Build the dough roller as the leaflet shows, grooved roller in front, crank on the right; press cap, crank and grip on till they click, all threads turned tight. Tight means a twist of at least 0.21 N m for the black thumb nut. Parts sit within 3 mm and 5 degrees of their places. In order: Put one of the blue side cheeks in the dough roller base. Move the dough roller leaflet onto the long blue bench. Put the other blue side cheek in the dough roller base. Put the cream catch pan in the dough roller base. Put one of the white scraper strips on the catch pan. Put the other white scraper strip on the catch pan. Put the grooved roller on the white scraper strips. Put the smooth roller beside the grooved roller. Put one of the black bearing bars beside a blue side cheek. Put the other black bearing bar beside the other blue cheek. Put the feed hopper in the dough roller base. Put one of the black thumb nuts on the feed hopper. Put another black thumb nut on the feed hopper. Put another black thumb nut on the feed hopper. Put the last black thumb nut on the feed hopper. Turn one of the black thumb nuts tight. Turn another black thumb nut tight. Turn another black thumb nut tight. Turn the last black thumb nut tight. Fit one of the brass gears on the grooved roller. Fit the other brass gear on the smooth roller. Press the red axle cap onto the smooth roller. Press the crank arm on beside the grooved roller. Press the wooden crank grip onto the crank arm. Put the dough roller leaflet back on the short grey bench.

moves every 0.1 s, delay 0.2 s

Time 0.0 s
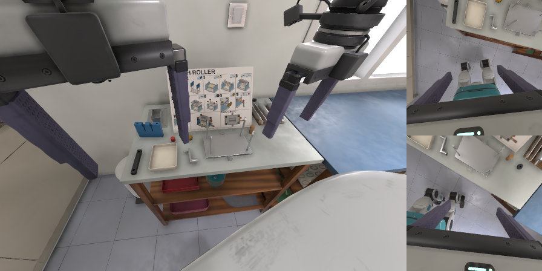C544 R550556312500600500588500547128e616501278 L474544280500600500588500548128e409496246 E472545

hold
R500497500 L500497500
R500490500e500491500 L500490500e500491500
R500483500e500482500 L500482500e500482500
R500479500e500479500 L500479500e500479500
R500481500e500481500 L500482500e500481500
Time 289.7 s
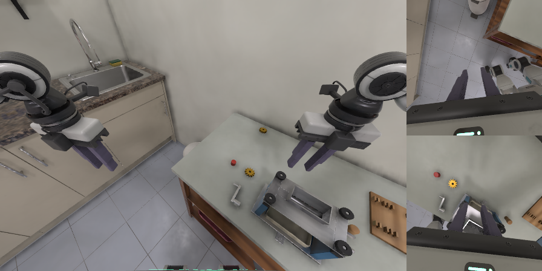C546 R569591303500600500597500477037e627540258 L425590301500600500598500481037e367525252 E500546

R502512536503464496500
R504514540503459495500
R505514542503457494500
R505514543503456493500e487502517
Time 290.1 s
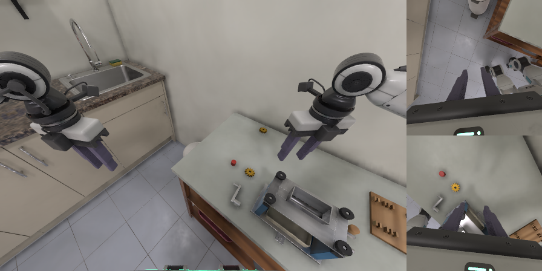C546 R569595316503600504598496522053e622543266 L425590301500600500598500481037e367525252 E500546

R505514543503456493500e487501516
R505513544502457492500e486499517
R505513543501457491500
R505513543501457490500
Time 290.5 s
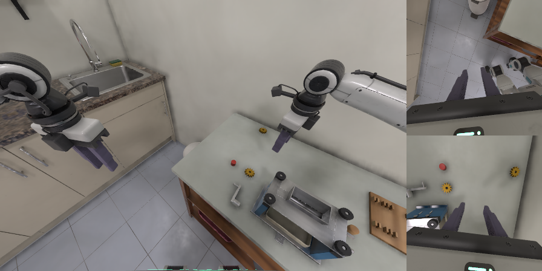C546 R571601335508599510562487577053e615543275 L425591301500600500598500481037e367526252 E500546

R505513543501457490500
R505514543500457489500
R505515543499457488500
R505515543499457488500
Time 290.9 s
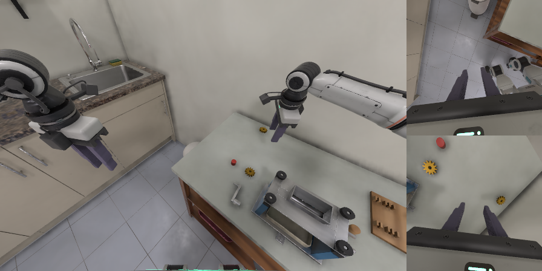C546 R573606354513598517499483598053e606544283 L425589301500600500598500481037e367525252 E500546

R506515542498458487500
R506517539498463487500e473500515
R505519534499469489500
R504516524500480493500
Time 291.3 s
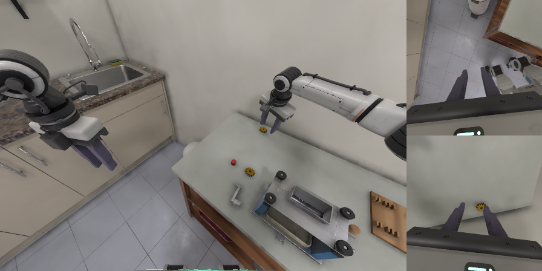C546 R575613373518595523438493578053e594545290 L425590301500600500598500481037e367525252 E500546

R504512513500490497500
R502505506
R500502502501499500500
hold
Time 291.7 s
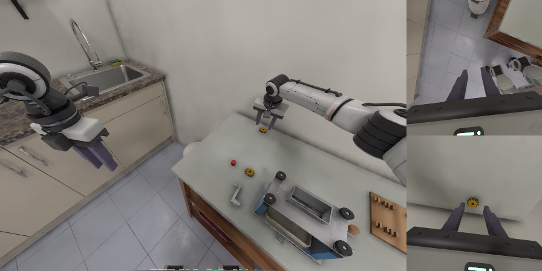C546 R577620382520594527419500559053e588547293 L425590301500600500598500481037e367525252 E500546

hold
R501502500
R503504500500501500500
R505508501
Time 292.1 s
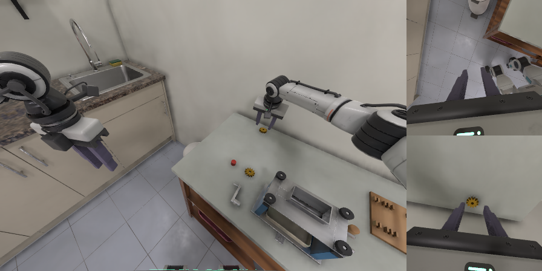C546 R577620382520594528419500559053e588547293 L425590301500600500598500481037e367525252 E500546

R506513502500501500500
R505517504
R505517505
R503513504
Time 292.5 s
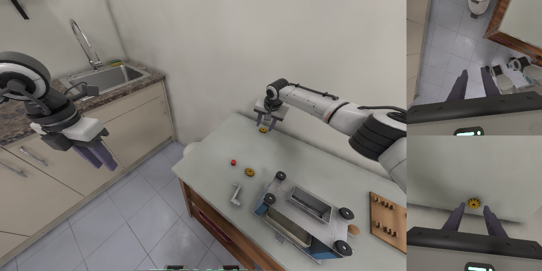C546 R579625383520594527420500560053e586550293 L425590301500600500598500481037e367525252 E500546

R502507502
R501503501
hold
hold
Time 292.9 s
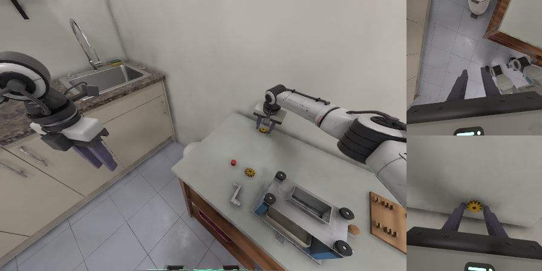C546 R581630384520594527420500560053e584552294 L425590301500600500598500481037e367525252 E500546

hold
R500500500500500499460
R500500500500500500460
R500499500500500500460
R500500500500500500460
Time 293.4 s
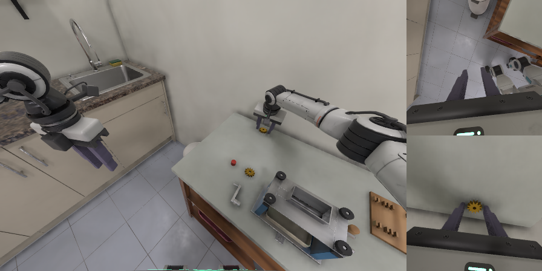C546 R580630384521594528420500560051e584552294 L425590301500600500598500481037e367525252 E500546

hold
hold
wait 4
R500495498500501501500
R499489495500502502500
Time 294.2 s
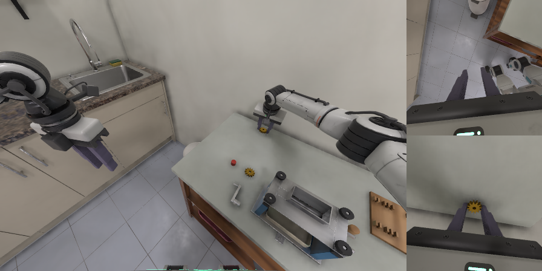C546 R580630384521594528420500560039e584552294 L425590301500600500598500481037e367525252 E500546

R498482488500506508500
R496477480500512515500
R494476472499517522500
R492477465497521526500
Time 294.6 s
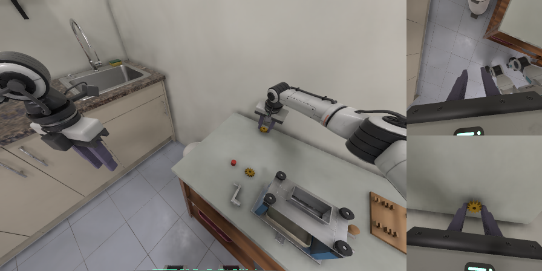C546 R580624380514595527425493565039e594550290 L425590301500600500598500481037e367525252 E500546

R492478462495522527500e540497471
R491479462493522528500e535498471
R491480463490521527500e529500471
R492482467490519523500
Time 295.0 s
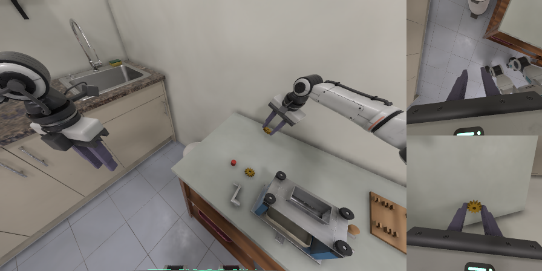C546 R576614365485596522456473585039e612548277 L425590301500600500598500481037e367525252 E500546

R494487476492513517500
R496491485494508511500
R498496493
hold
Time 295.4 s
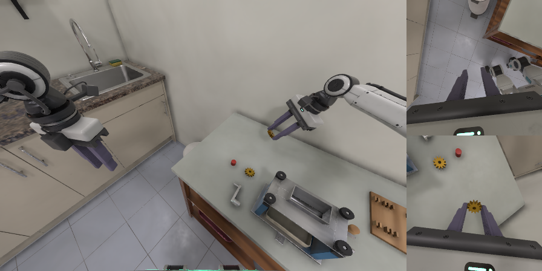C546 R574607352461591517486476596039e620549268 L425590301500600500598500481037e367525252 E500546

hold
hold
B500500496
B500500486
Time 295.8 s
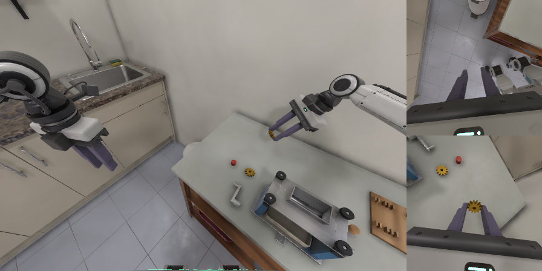C546 R573607351460590516488477597039e620549268 L425590301500600500598500481037e367525252 E500546

B500500471
R502500499500500501500 L501500500 B500500457
B500500446
L501500501 B500500437
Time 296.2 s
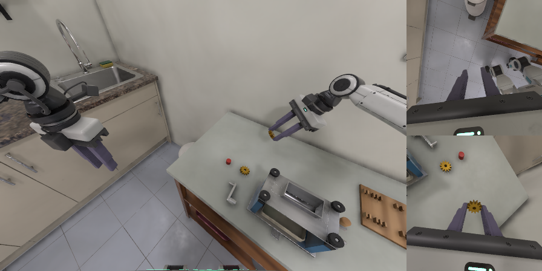C546 R573607351459590516488477597039e620549268 L425590301500600500598500481037e368525252 E500546

B500500432
R501500500 B500500431
B500500433
B500500438
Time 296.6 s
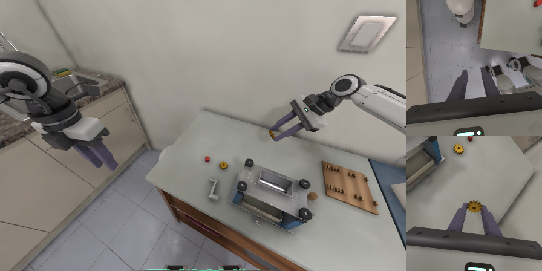C546 R574607351459590516488477597039e620549267 L425590301500600500598500481037e368525252 E500546

B500500446
B500500458
B500500472
R498499500 L499500499 B500500487
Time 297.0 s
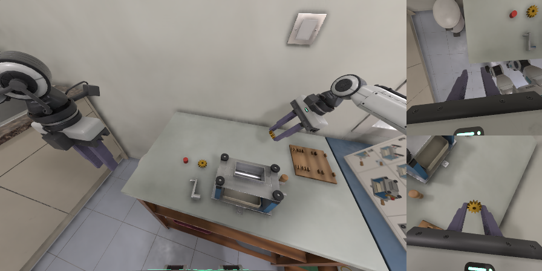C546 R574607351459590516488477597039e620549267 L425590301500600500598500481037e367525252 E500546

hold
R498500501
hold
hold
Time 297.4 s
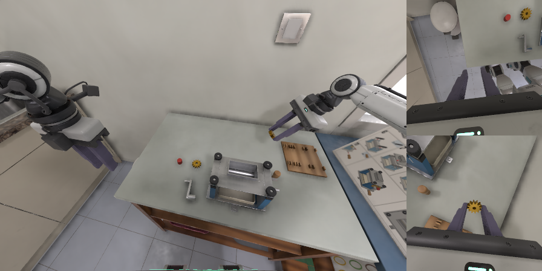C546 R573607351459590516488477597039e620549268 L425590301500600500598500481037e368525252 E500546

hold
hold
R500499491498503503500
R500499480495507507500
R496499465490512514500
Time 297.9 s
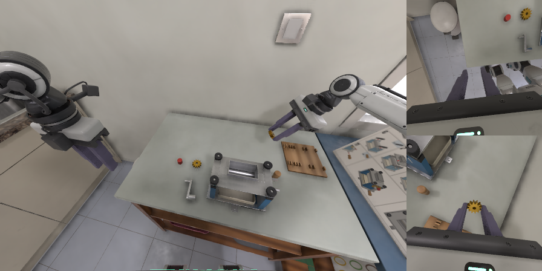C546 R573607350458589516490479597039e621549266 L425590301500600500598500481037e368525252 E500546

R490499453485516521500
R487499444480518525500
R487498440476517526500
R487497439473515526500
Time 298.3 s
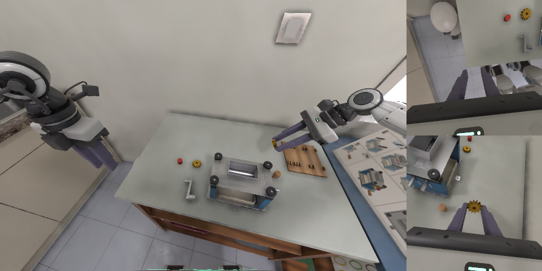C546 R570607330437577510517501599039e629550251 L425590301500600500598500481037e367525252 E500546

R488496439472514525500
R491496439470512524500
R495496442469509523500
R503499457473506519500
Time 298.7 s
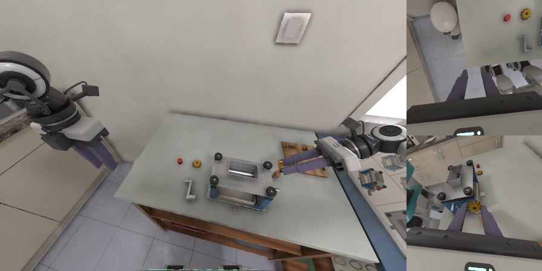C546 R565605304414551499529549582039e634545234 L425590301500600500598500481037e367525252 E500546

R511503474478503515500
R514505482480502513500
R508508489482501512500
R500512498484500510500e493528513
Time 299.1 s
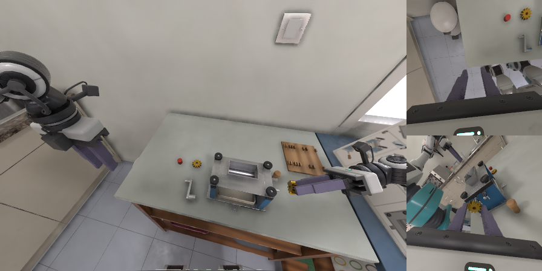C546 R569606289404526492517581556039e634547232 L425590301500600500598500481037e367525252 E500546

R492510503489500506500e493527509
R487506502495500502500
R489502501
hold
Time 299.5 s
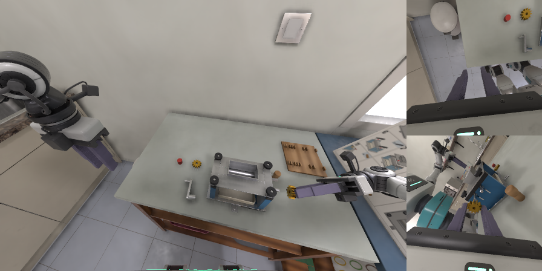C546 R566610289402514488508591541039e632557236 L425590301500600500598500481037e367525252 E500546

hold
hold
R498500500
R494499501
R490499502
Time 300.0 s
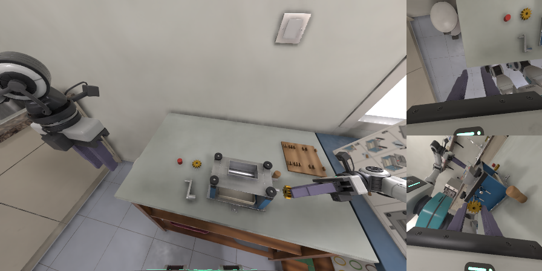C546 R565610289402515488509591541039e632557236 L425590301500600500598500481037e367525252 E500546

R488499502
R489499502
R491499502
R494500502500501501500
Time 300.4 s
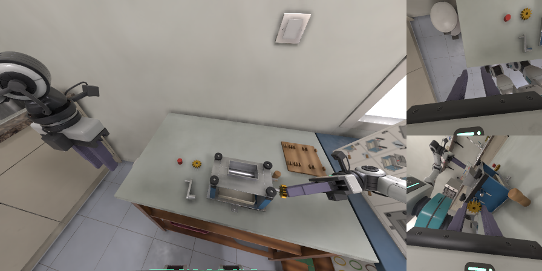C546 R560610290402515488509591541039e632557236 L425590301500600500598500481037e367525252 E500546

R496500501
R498500500
hold
hold
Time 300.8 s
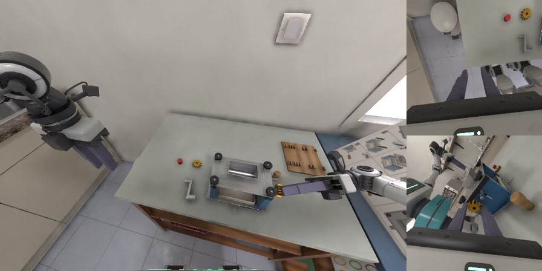C546 R558610291402514489508591541039e631558237 L425590301500600500598500481037e367525252 E500546

R499500500502500499500
R498500501505500498500
R496500501506500499500
R493500501505500499500
R491500502
